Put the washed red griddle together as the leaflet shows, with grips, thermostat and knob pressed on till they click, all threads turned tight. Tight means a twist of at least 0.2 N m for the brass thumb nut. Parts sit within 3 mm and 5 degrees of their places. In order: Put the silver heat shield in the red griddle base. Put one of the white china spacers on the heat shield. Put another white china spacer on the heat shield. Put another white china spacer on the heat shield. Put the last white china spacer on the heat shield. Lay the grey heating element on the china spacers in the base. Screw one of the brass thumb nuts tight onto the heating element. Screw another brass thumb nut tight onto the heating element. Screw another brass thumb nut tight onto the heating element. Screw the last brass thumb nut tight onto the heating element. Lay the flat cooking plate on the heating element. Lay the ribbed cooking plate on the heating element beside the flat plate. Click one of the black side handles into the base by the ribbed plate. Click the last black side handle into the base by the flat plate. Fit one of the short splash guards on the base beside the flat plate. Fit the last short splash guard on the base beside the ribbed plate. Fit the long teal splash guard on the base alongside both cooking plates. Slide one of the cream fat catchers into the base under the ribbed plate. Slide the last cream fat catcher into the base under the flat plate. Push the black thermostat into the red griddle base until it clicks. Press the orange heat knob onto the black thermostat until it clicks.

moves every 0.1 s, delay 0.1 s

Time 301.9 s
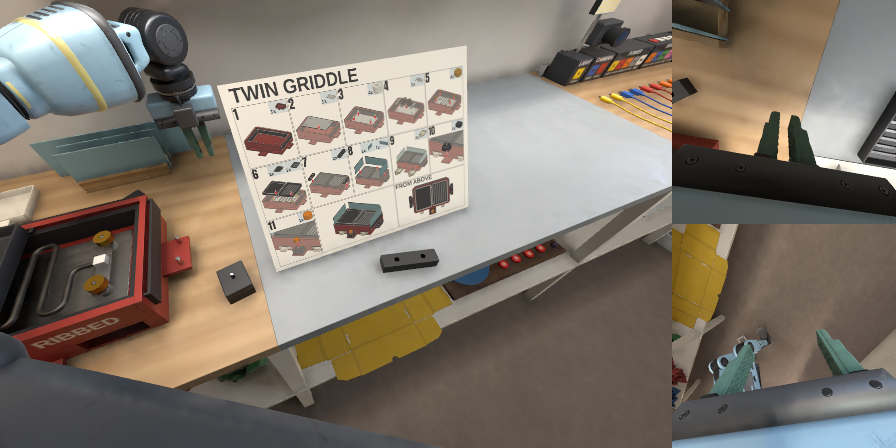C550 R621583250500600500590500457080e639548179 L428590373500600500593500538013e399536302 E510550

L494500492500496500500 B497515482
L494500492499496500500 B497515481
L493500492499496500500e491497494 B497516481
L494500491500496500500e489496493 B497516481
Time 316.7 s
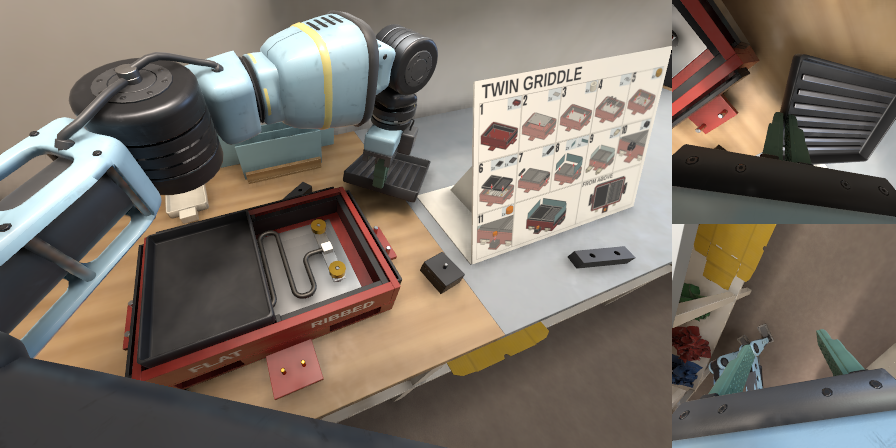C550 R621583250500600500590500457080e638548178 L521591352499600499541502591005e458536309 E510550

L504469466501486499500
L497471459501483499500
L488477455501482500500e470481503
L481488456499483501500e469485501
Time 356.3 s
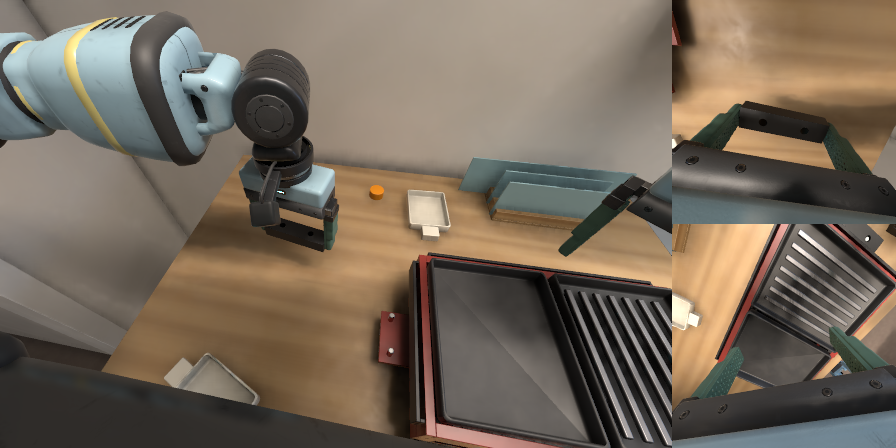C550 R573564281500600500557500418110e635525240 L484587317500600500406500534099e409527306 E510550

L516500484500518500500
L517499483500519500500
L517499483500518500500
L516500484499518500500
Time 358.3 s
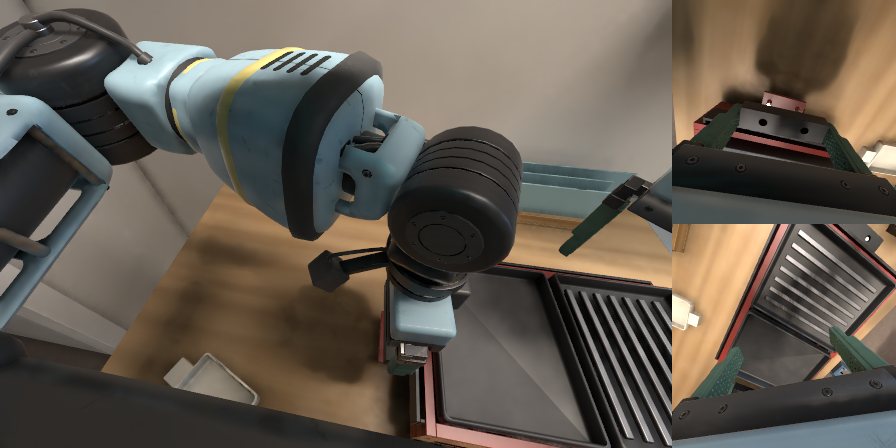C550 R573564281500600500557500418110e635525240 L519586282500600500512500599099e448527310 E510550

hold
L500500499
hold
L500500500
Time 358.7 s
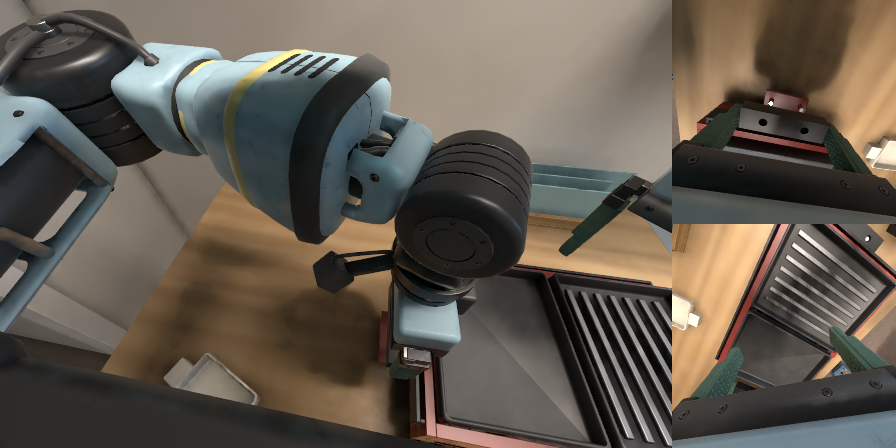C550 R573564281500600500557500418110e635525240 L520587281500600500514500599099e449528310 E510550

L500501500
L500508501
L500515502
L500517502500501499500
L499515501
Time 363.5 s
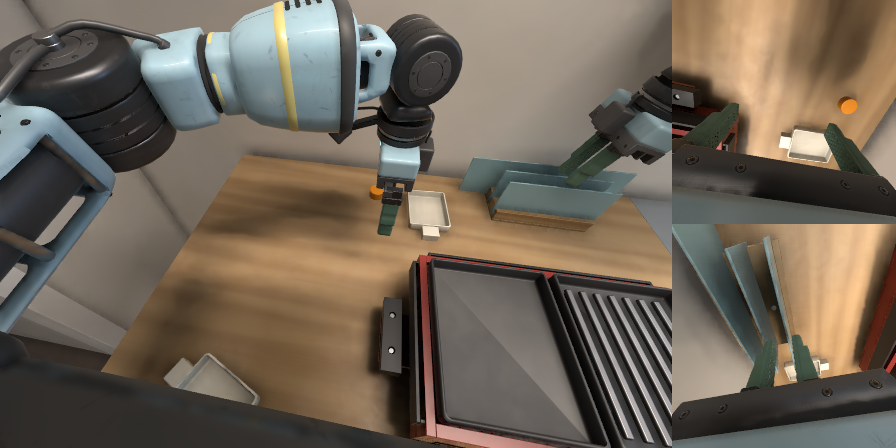C550 R603582343474596504483500401022e621535264 L521583330499600500515500599110e447530310 E510550

hold
R500507498500501499500
R501516495499502499500
R501519495499502500500
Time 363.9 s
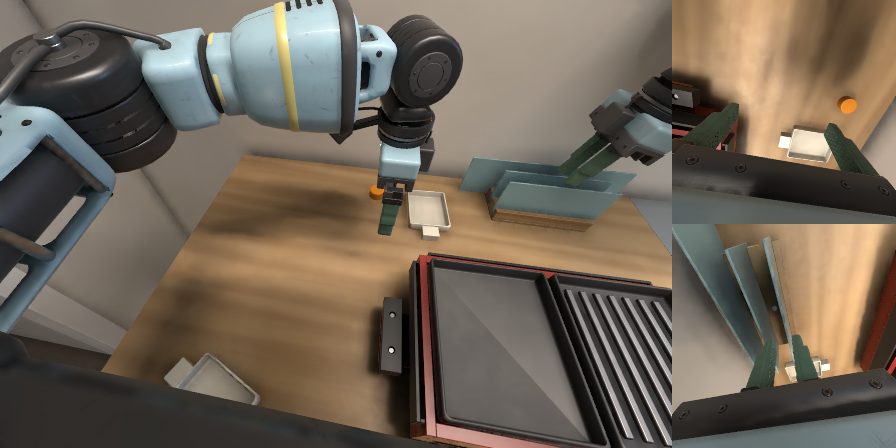C550 R603583343475597505483501402022e621535264 L521583330500600501515499599110e447530310 E510550

R500516498
R499509500
R500503500
hold
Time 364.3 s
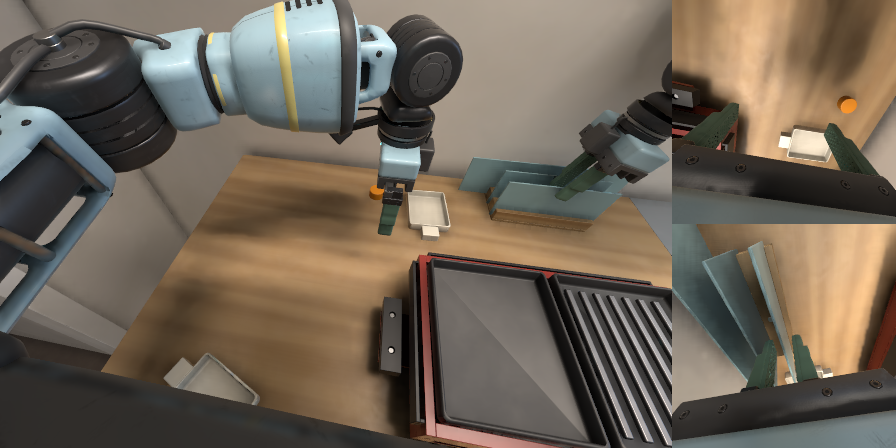C550 R603589342475597505481500402022e622539263 L521583330500600501515499599110e447530310 E510550

R500500500500500500478
L500501500
hold
hold
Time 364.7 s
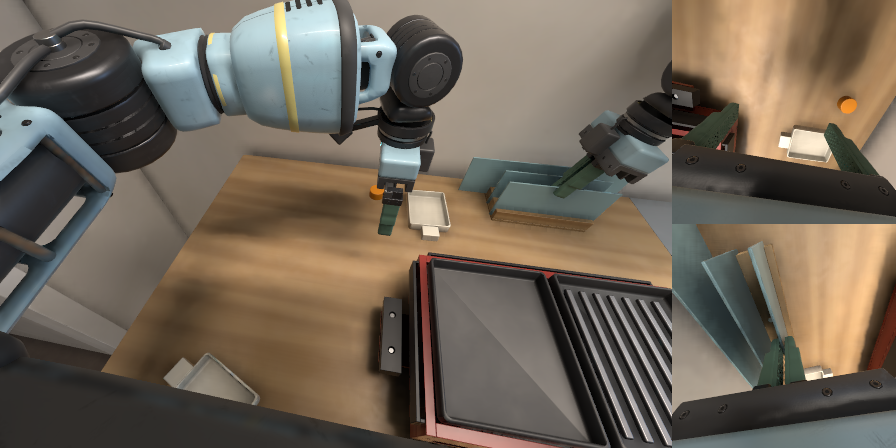C550 R603589342475597505481500402003e623539263 L521584330500600501515499599110e447530310 E510550

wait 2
E491500
E468500
E436500
E407500
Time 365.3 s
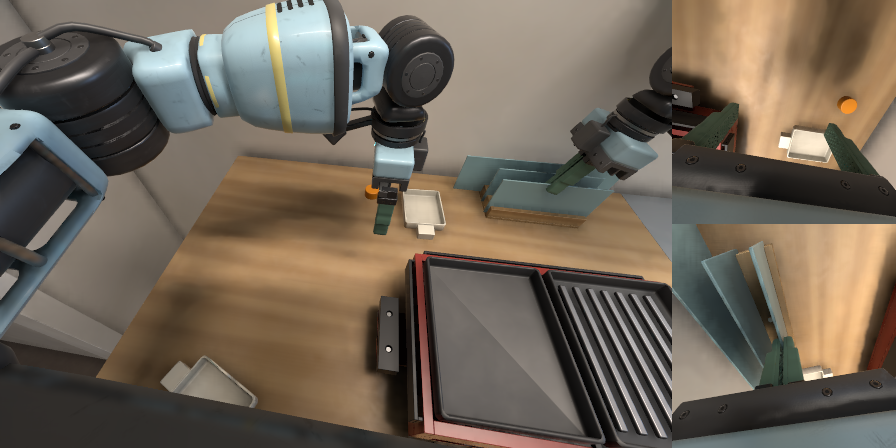C550 R599589346475597504485500401002e621539268 L517584331499600501511499599110e444530308 E508550

E393500
E398500
E424500
hold
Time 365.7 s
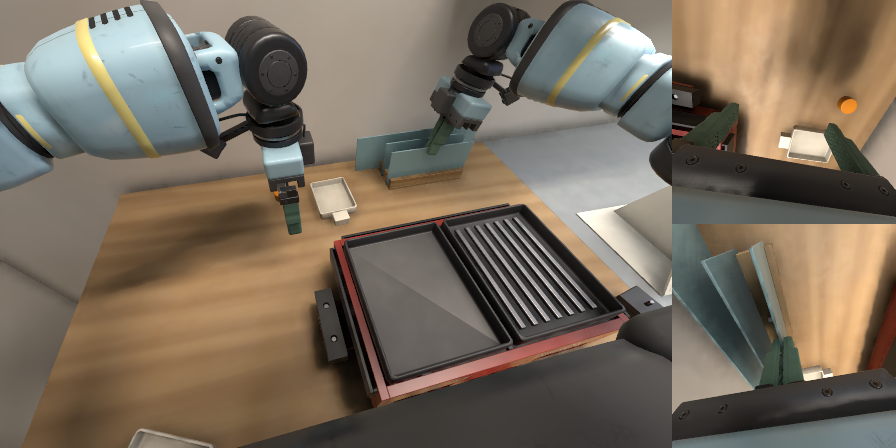C550 R544589376475597493526500404002e596539314 L475584329499600500470499595110e417530278 E484550

hold
hold
hold
hold
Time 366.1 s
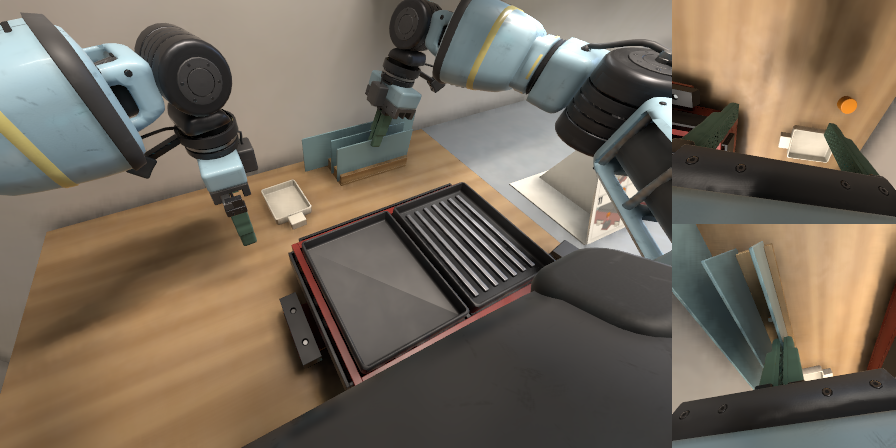C550 R522589381477597489541500409002e583539327 L460584324499600500456499590110e411530266 E475550

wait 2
R500487500 L486500500
R499475498 L470500499
R488475490500497500500 L456499498
R477483481500494500500 L450500498
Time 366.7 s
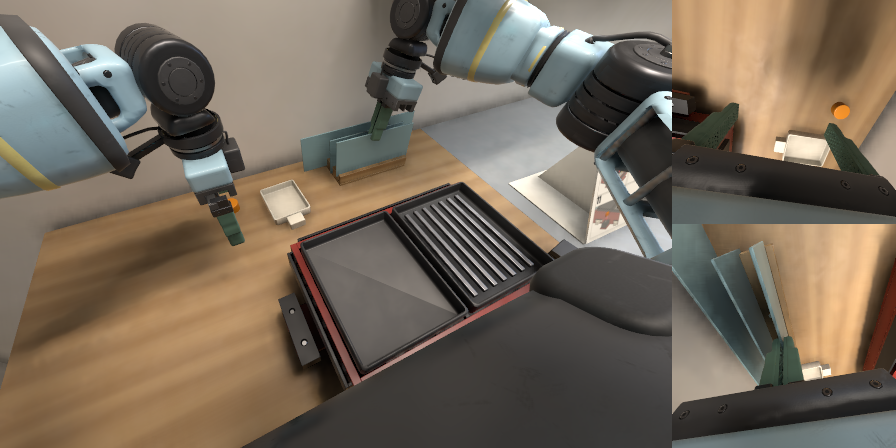C550 R521584380477597489541500409002e582536327 L454584324499600500456499590110e407531263 E475550

R468492473500491500500e490493501 L449500498499500499500e474500483
R462498467500488500500 L453500498e479499484
R460498463500486500500 L464500499
R461497461500485500500 L476500499
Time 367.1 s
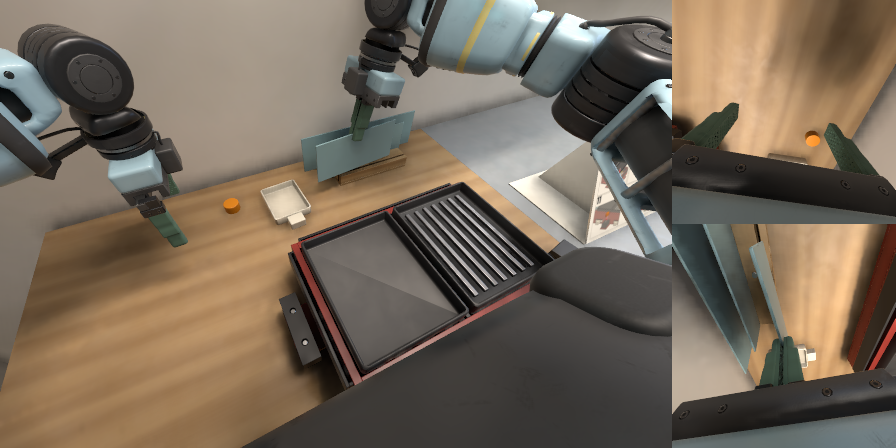C550 R508580369478597487552500415002e578534327 L433584323500600499456501590110e396531256 E475550

R465495462500483500500 L488500499
R467493463500482500500e478496502
R471492464500482500500e479494501 L500500500
R475491466500481500500e480492500
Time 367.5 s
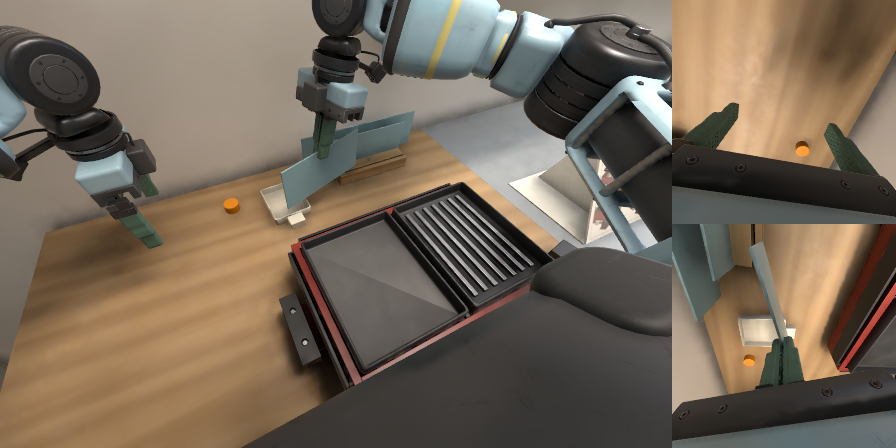C550 R492577352482597482572500431002e569533328 L426584322500600499456501590110e393532253 E475550

R478490468499481500500
R481490470499481499500
R485490471500481500500
R487490471500481500500
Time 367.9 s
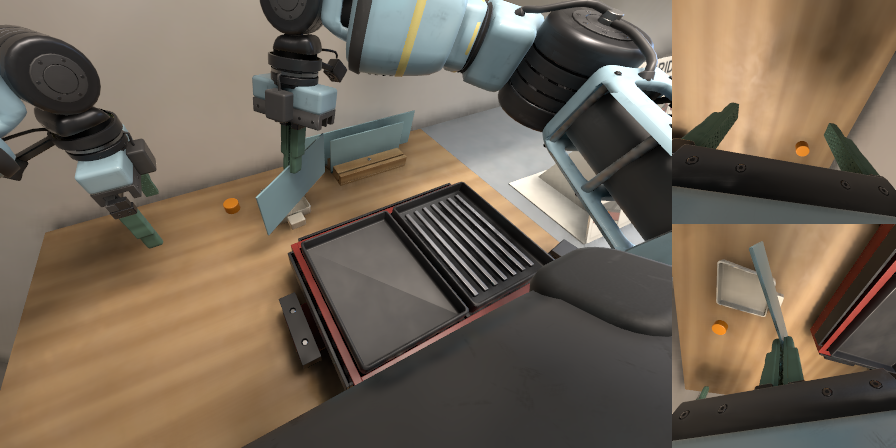C550 R482573338489597477589499454002e560530328 L426584323500600499456500590110e393532253 E475550

R490491472500482500500
R493491472500482500500
R497492471500481500500
R500493471500481500500e493495499
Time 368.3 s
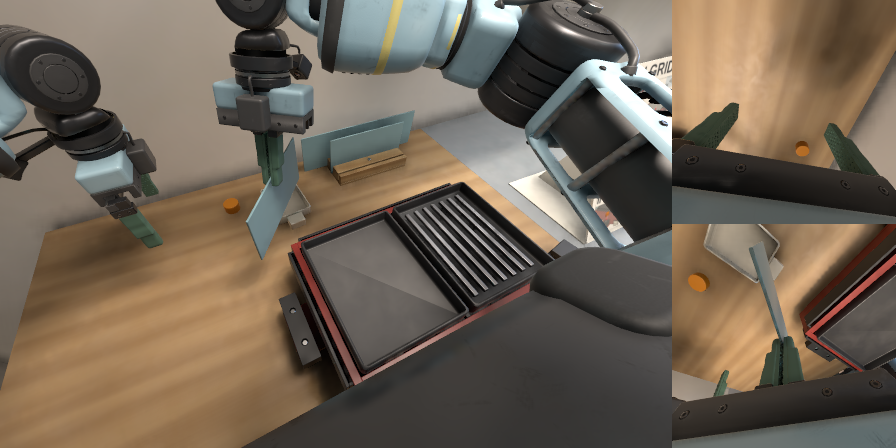C550 R477569326495597475598500482002e554529328 L426583323500600500456500590110e393532253 E475550

R504494469500481499500e496494498
R508496466499481499500e497497499
R514498462499482500500e503498500
R519500458500482500500e507500501
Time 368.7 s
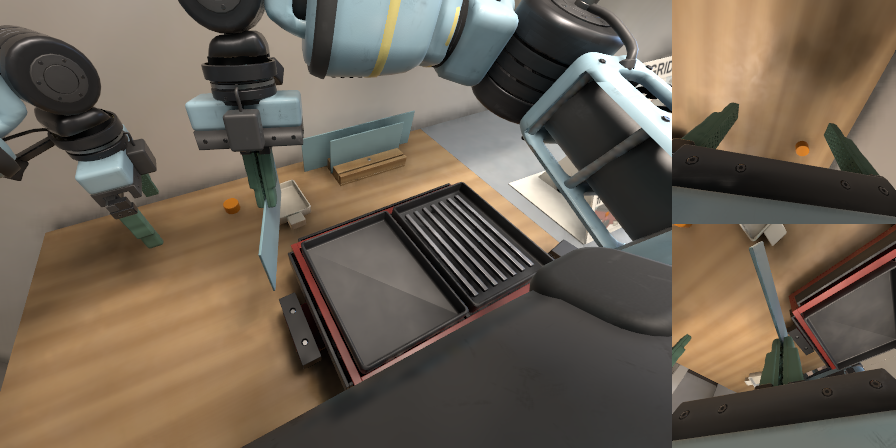C550 R478566312503597475599500511002e552527327 L426584323500600499456500590110e393532253 E475550

R524502457500483500500e508501501
R526504458499485499500e508501501
R522504467499490499500
R515503477500494500500
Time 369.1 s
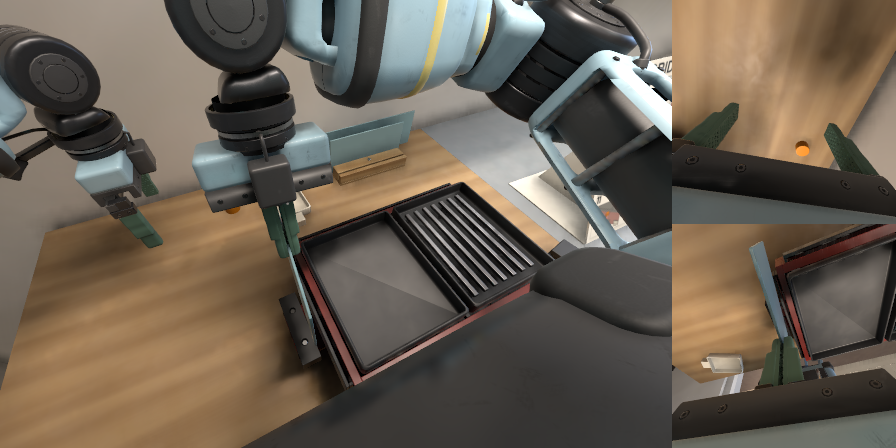C550 R488567293509597476593500536002e555527327 L426583323500600499456500590110e393532253 E475550

R508502488500497500500
hold
hold
hold
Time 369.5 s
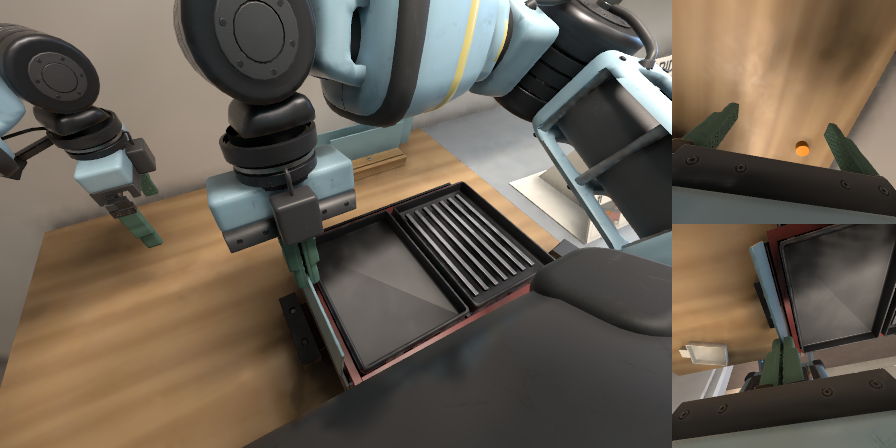C550 R492568286511597477591500542002e556527328 L426583322500600500456500590110e393532253 E475550

R500499500
R501498498
R502498497501500501500
R503498497502500502500
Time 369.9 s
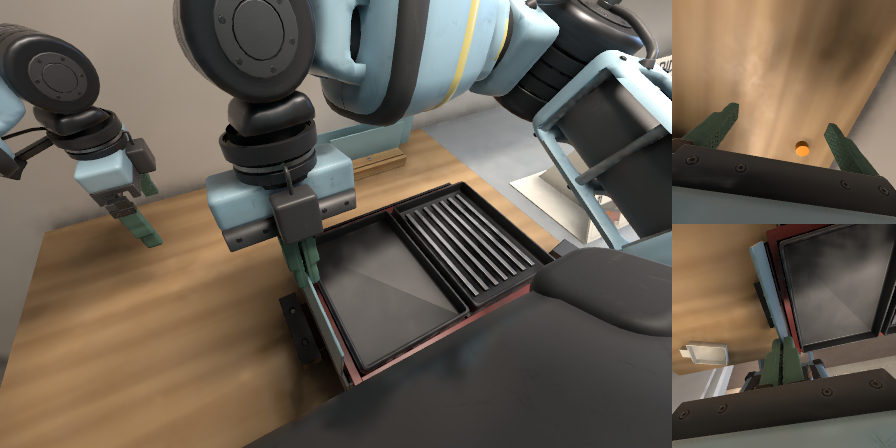C550 R492567286511597477591500541002e556527327 L426583322500600500456500590110e393532253 E475550

R503498498502500501500
R502501498502500501500
R500504499
R501504500
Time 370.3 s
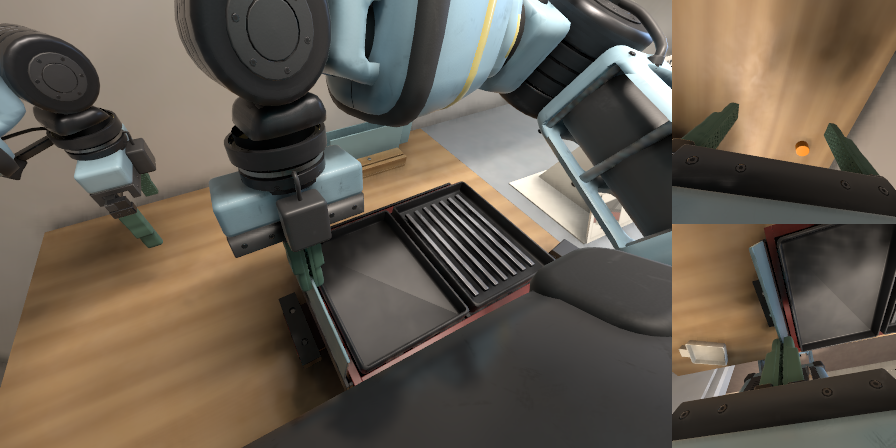C550 R494567285509598480591500542002e557526327 L426583322500600500456500590110e393532253 E475550

R504503502
R505502502
R502504501
R500505500
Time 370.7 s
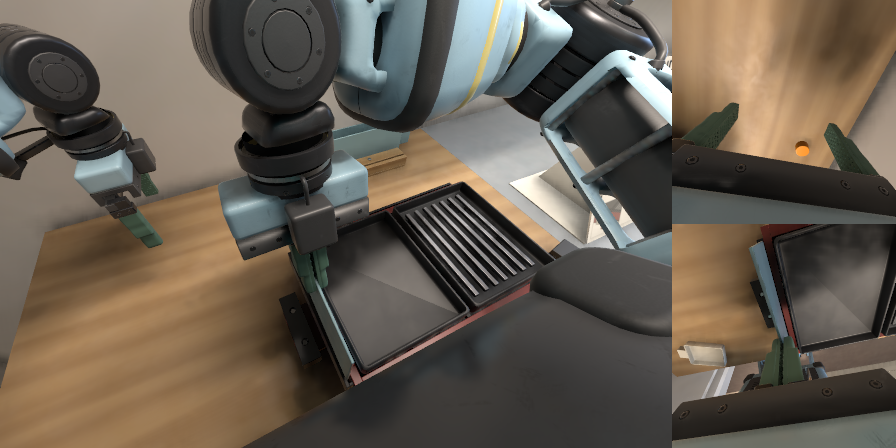C550 R495568285508597479591501541002e559527328 L426583322500600500456500590110e393532253 E475550

R500505497502500500500
R500499500500500500500
hold
hold
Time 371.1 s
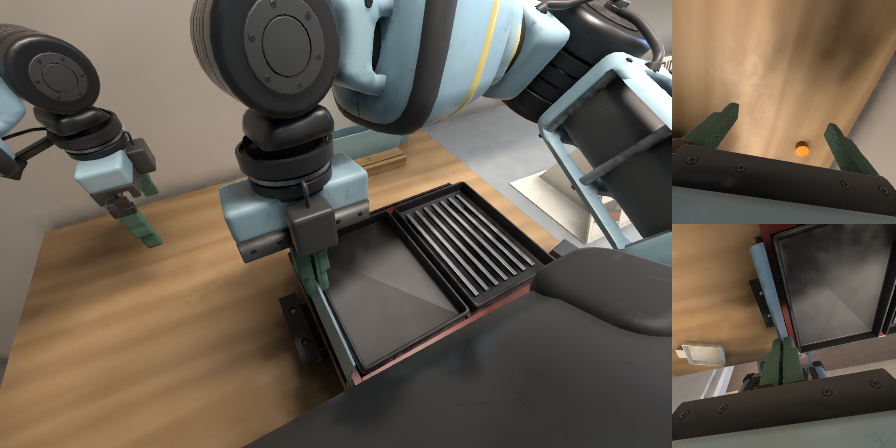C550 R495568285509597478591501541002e559528328 L426583322500600500456500590110e393532253 E475550

hold
hold
hold
R500494499499500499500
R499489499497501498500
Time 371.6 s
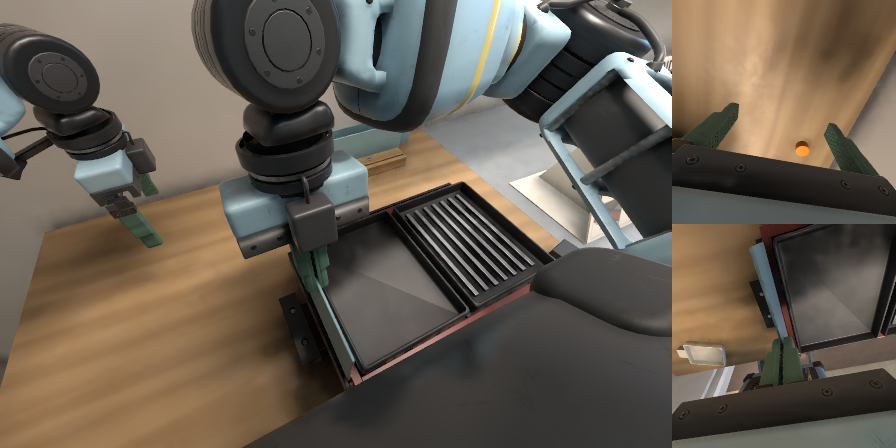C550 R495568285509597478591501541002e559528328 L426583322500600500456500590110e393532253 E475550

R499492499
hold
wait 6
R500501499
R500501497498499499500
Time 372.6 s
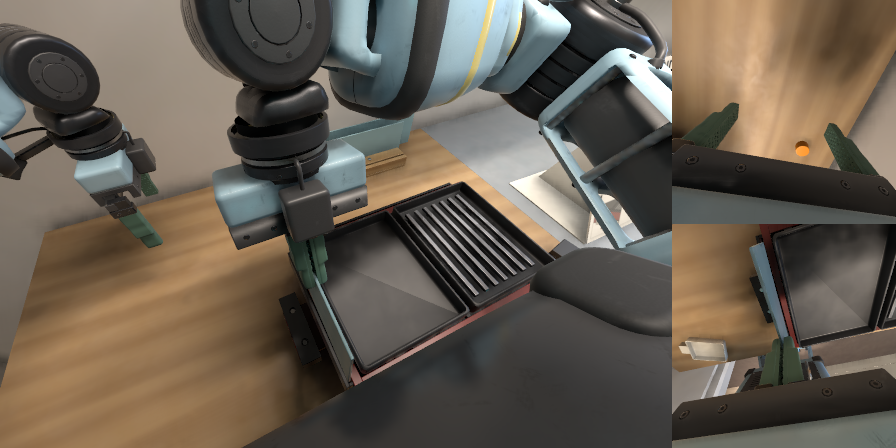C550 R494565285510596476591500540002e558527328 L426583322500600500456500590110e393532253 E475550

R499502496497499499500
R499504498498500499500
R500505500499500499500
R501504501
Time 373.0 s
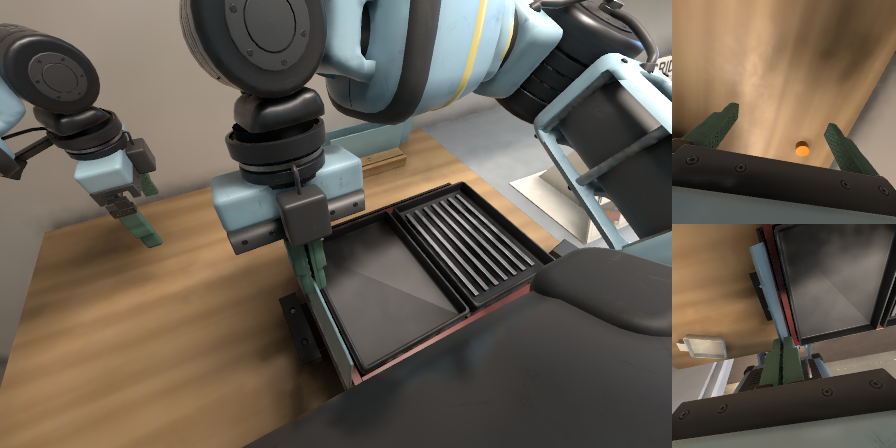C550 R494567284512596473591500541002e557528328 L426583322500600500456500590110e393532253 E475550

R503502502
R504502502
R502503501
R500504501
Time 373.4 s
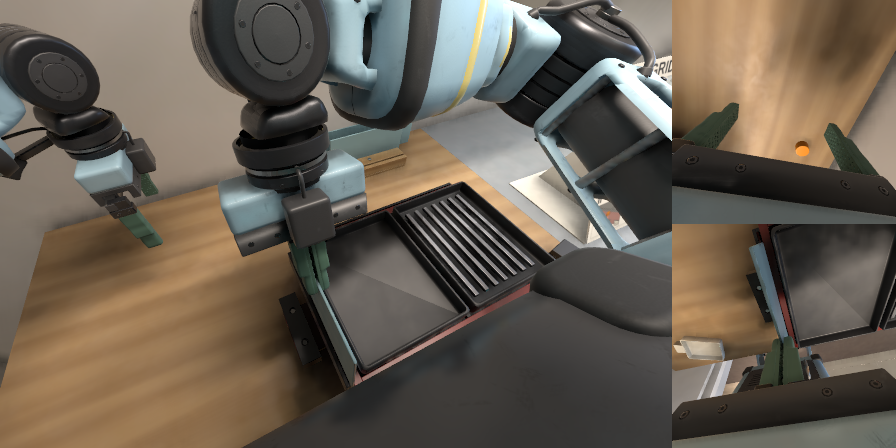C550 R495568285512595473591501541002e558529328 L426583322500600500456500590110e393532253 E475550

R498502502
R498500504
R498500505
R497500505
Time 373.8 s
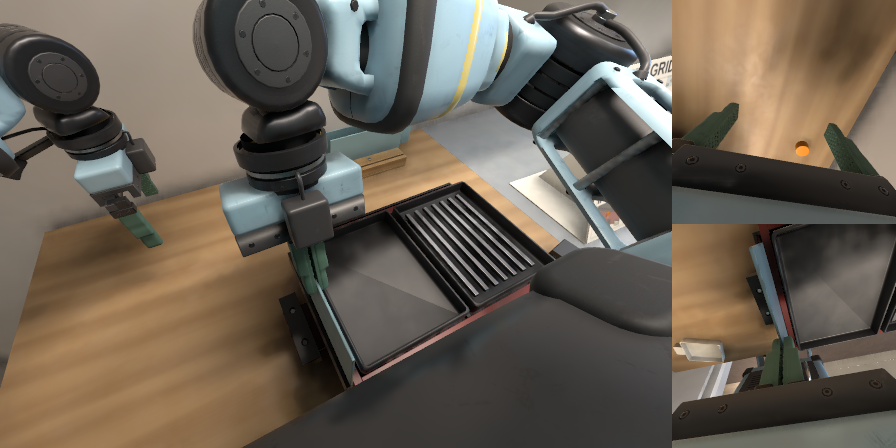C550 R495569285512595473591500541002e558530328 L426583322500600500456500590110e393532253 E475550

R498501504
R500502500502500501500
R501503498503500502500
R501503497503500502500e501495499
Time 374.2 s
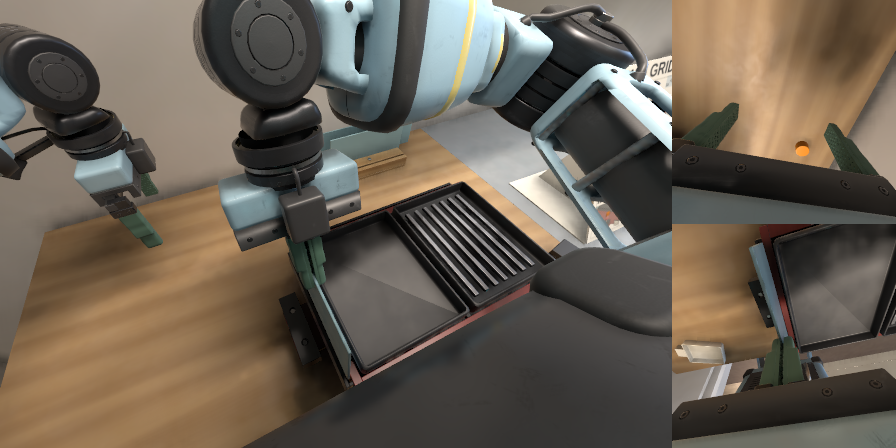C550 R494570287512596474591500541002e558530328 L426583322500600500456500590110e393532253 E475550

R501503497503500501500
R501504498
R500505498
R500506499
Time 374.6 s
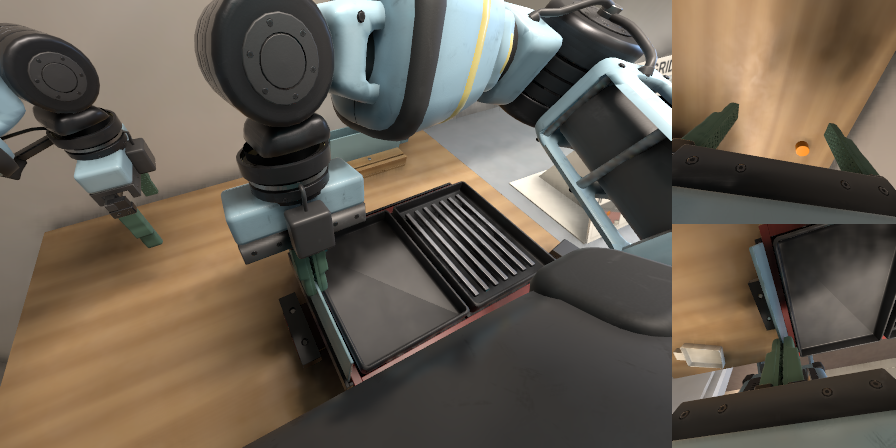C550 R495571286510597478591500541002e558529328 L426583322500600500456500590110e393532253 E475550

R500506499
R500505500
R500505500
R500506500
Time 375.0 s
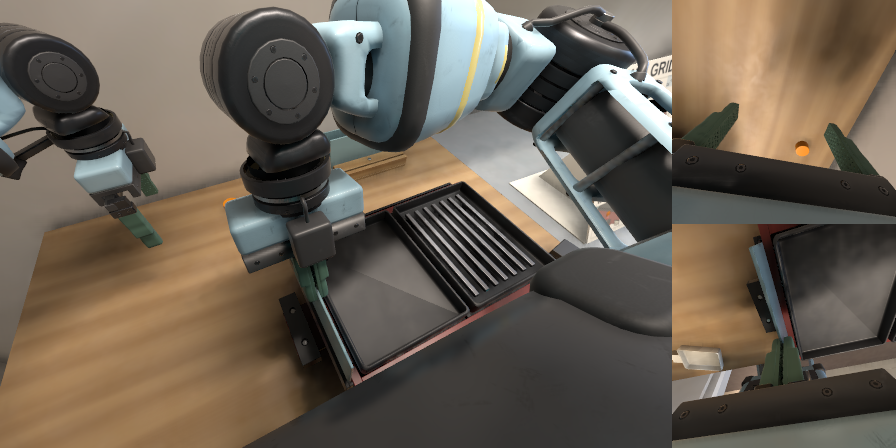C550 R495574285510597478591500542002e558531328 L426583322500600500456500590110e393532253 E475550

R500506500
R500505500
hold
hold
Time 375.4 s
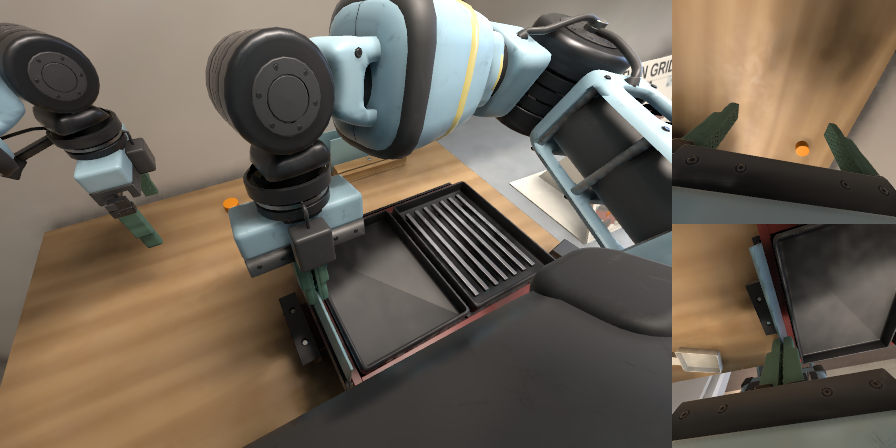C550 R495576285510597477591500542002e558532328 L426583322500600500456500590110e393532253 E475550

R500500500
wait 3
R500500500500500500519 L486495496500498500500
R500498500 L471491491500497500500
R499488500 L458488487500496500500
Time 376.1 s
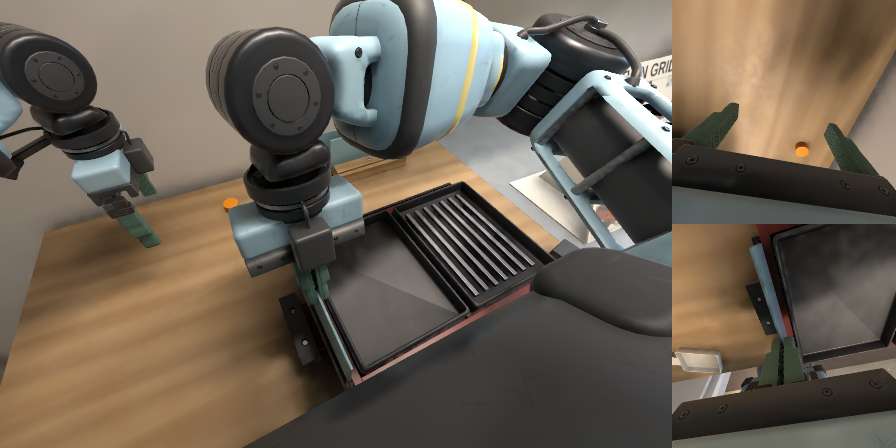C550 R495575285510597477591500542011e558532328 L424582322500600499455500589110e392531252 E475550

R501477500 L453487485500495500500
R511474506502500501500 L452485485500495500500e481492476
R522476513503500502500 L455486486500495500500
R532485520504500502500 L466490489500496500500
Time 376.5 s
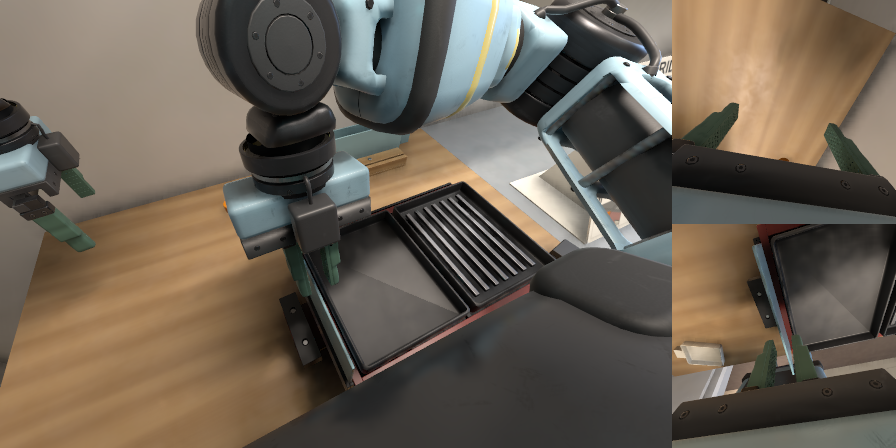C550 R497567286509597478591500541021e561528328 L404577315500600500449500586110e384529242 E475550

R539492525505500502500e548499496 L477494493500497500500
R542496527506500502500e551499492 L488496497
R542497527506500502500
R541498527505500502500
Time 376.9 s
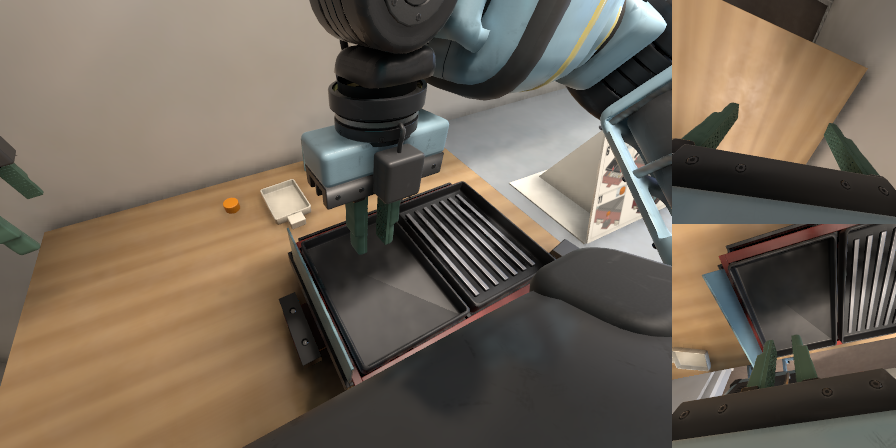C550 R513563296506599486591501541021e580527326 L393573312501600500445500583110e380529237 E475550

R541500527505500502500
R541501527505500502500
R541501526505500502500e545507476
R540501524504500501500e541506475
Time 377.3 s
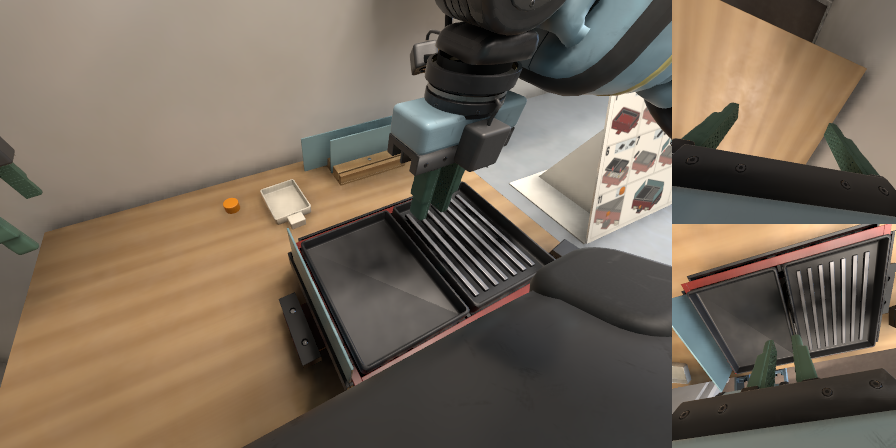C550 R531563309502600493591501541021e602532319 L393573312500600500445500583110e380529237 E475550

R538502522504500501500e537509475
R531502517503500501500e528507478
R522502512502500500500
R510501506501500500500
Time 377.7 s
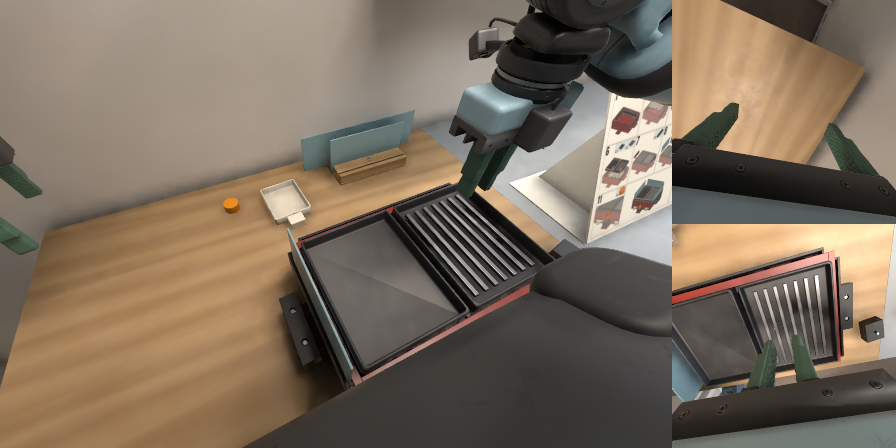C550 R546563317500600499591501541021e618535308 L393573312500600500445500583110e380529237 E475550

R502500502
hold
R500500500
hold
B500498499
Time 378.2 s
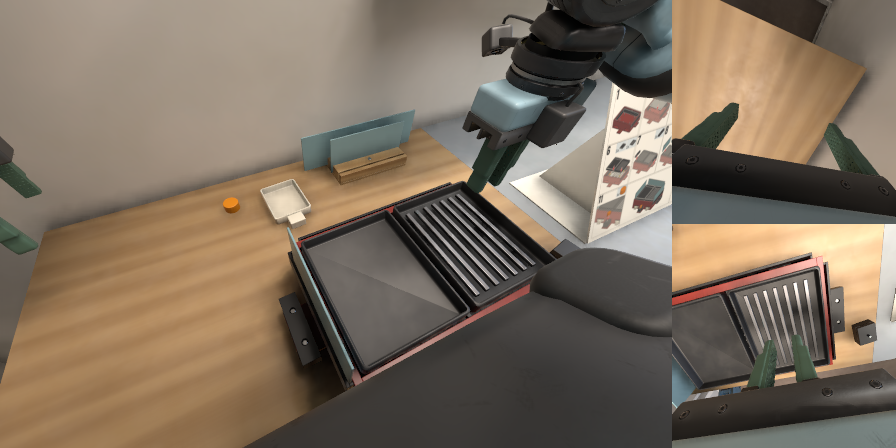C550 R550563319500600500591500541021e621535306 L393573312500600500445500583110e380528237 E475550

B500494497
B501490495
B501486493
B501482491
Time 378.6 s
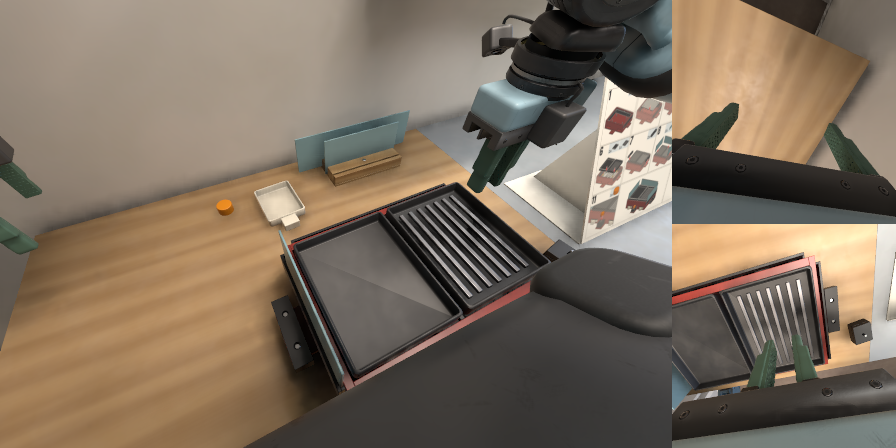C550 R550563319500600500591500541021e620535306 L393573312500600500445500583110e380528236 E475550

B501478490
B501475488
B501473486
B501470485
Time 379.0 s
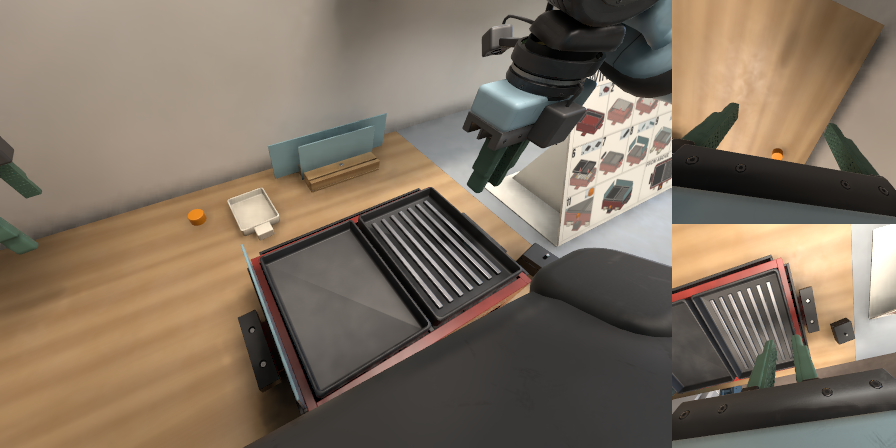C550 R550563319500600500591500541021e619535306 L393573312500600500445500583110e379528236 E475550

B501467484
B501466483
L501500500 B501464482
B501463482
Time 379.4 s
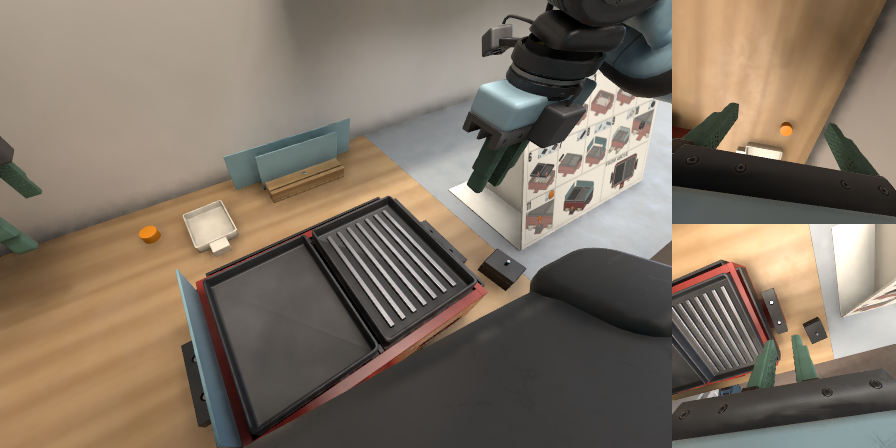C550 R550563319500600500591500541021e618535306 L393573312500600500445500583110e378528235 E475550

B502462482
B502462481
B501463481
B501464482
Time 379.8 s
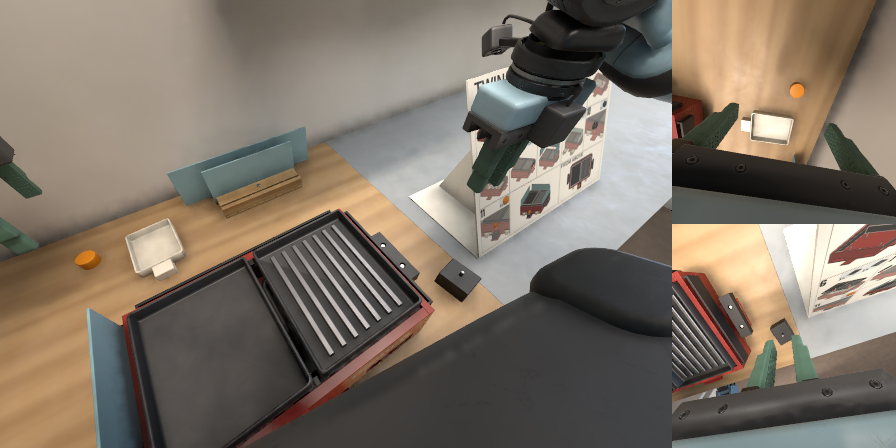C550 R550563319500600500591500541021e618535306 L393573312500600500445500583110e378528235 E475550

B501465483
B501467484
B501469485
B501471486
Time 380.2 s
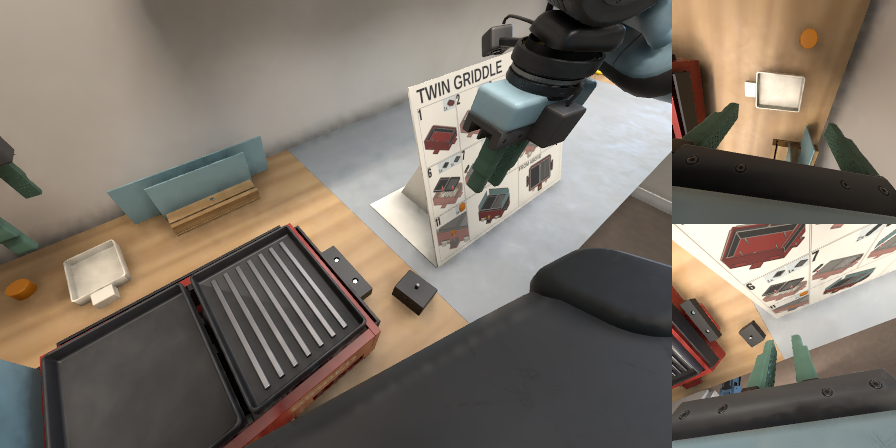C550 R550563319500600500591500541021e618535306 L393573312500600500445500583110e378528235 E475550

B501474487
B501477488
B501481490
B501485492
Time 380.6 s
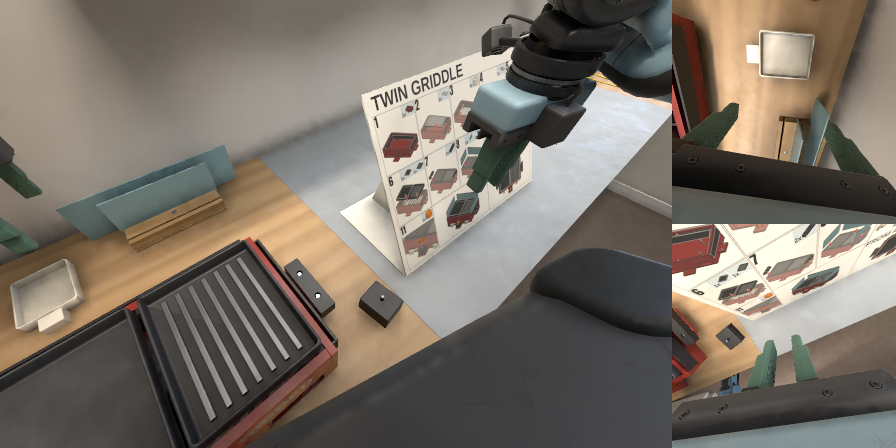C550 R550563319500600500591500541021e619535306 L393573312500600500445500583110e379528236 E475550

B501488495
B501492497
hold
hold
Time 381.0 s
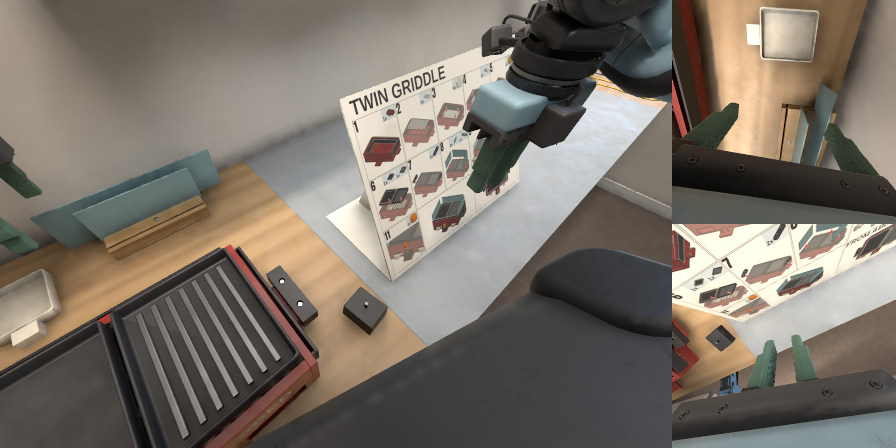C550 R550563319500600500591500541021e620535306 L393573312500600500445500583110e380528237 E475550

hold
hold
hold
hold
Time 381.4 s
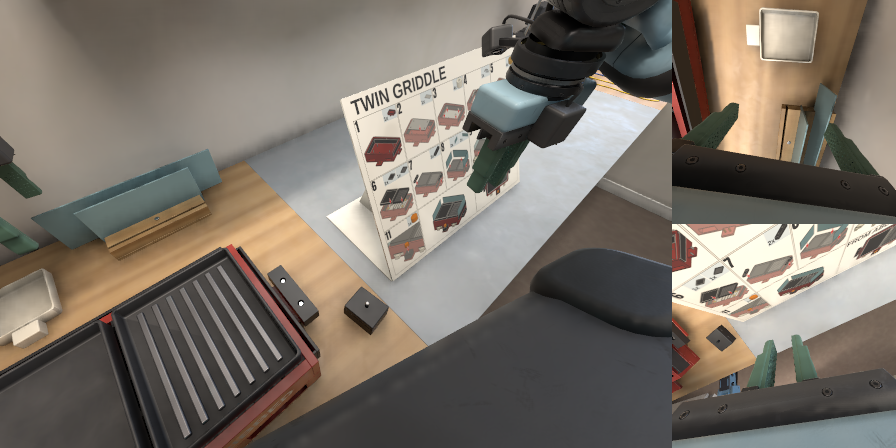C550 R550563319500600500591500541021e621535306 L393573312500600500445500583110e380528237 E475550

hold
L510494510503498497460
L521489522505496493460
L527496534507495491460
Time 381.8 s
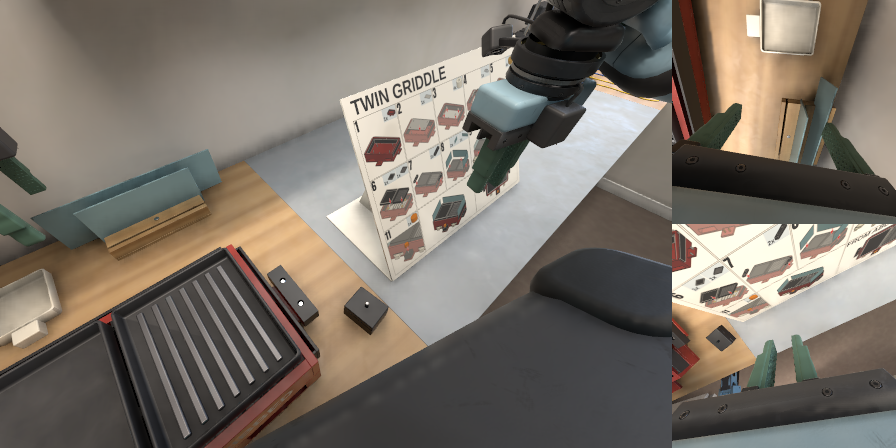C550 R550563319500600500591500541021e621535306 L396571315504600503443500582096e381528238 E475550

L528508543508495490460
L524516545507496491460
L518520542505496493462e524512528
L512520533504497495500e520509521
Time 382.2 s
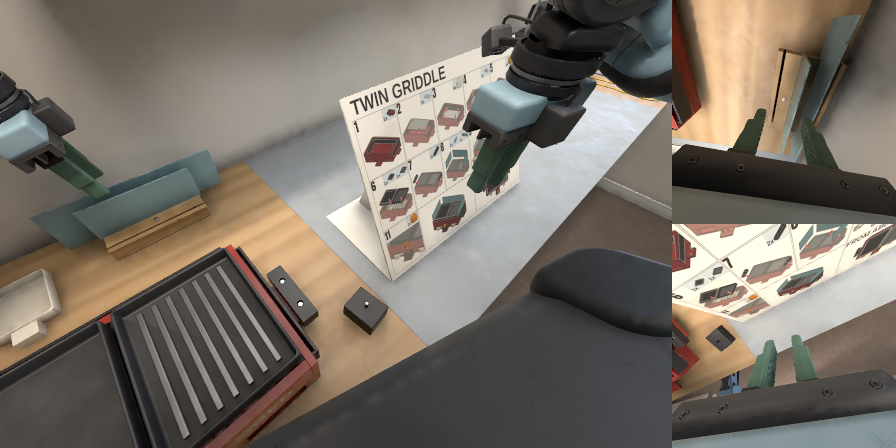C550 R550563319500600500591500541021e621535306 L407575333517598513437500578038e389532249 E475550

L507517522
L502510510
L500503503501500500500
hold
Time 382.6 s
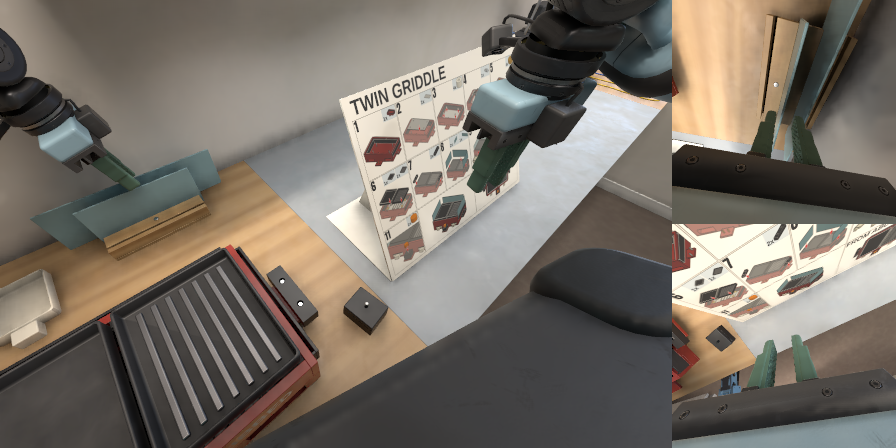C550 R550563319500600500591500541021e620535306 L409581341519597516436500577022e396535256 E475550

hold
L500508498500499500500
L501516497
L500518498
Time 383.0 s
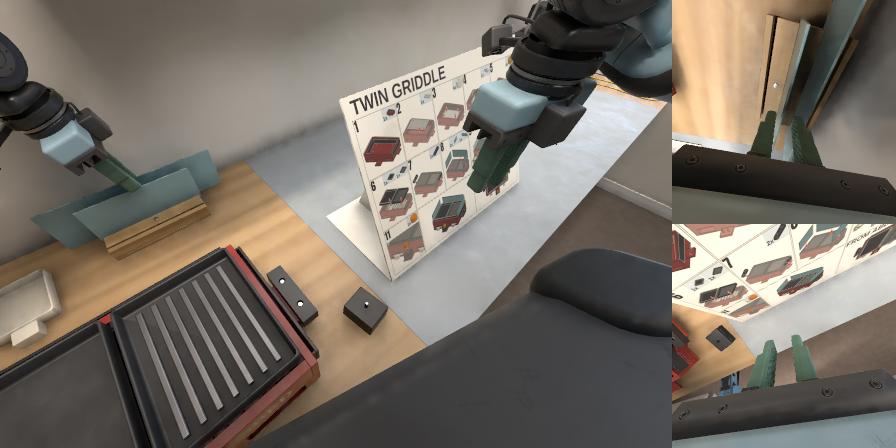C550 R550563319500600500591500541021e620535306 L409583341519597517435500576022e395536255 E475550

L500515499
L500508500
L500503500
hold
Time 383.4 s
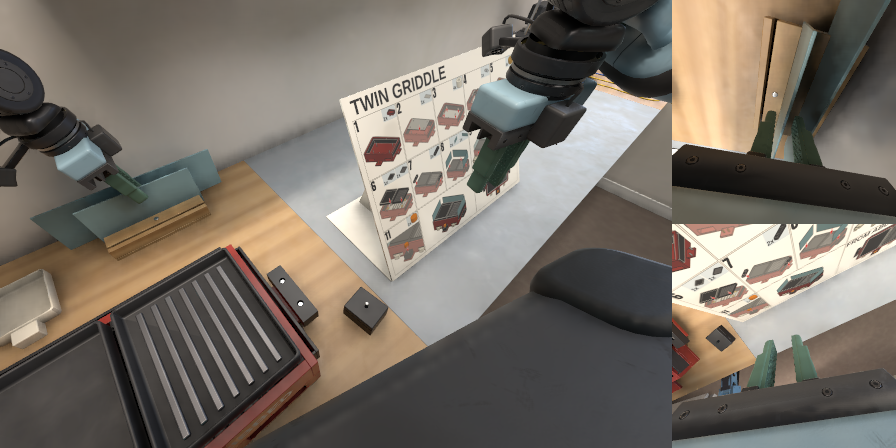C550 R550563319500600500591500541021e621535306 L409588340519597517435500576022e394540254 E475550

L500500500500499499478
hold
L500500500500500500500
hold
